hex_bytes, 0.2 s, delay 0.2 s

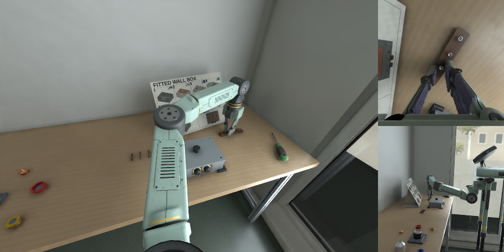R 216 459 566, 0 100 0, 72 0 -69, 20. Base. Head -16 37. Camera 491, 0 61 79, 100 0 0

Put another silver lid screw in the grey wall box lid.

800800800800800800FFF800800800800800
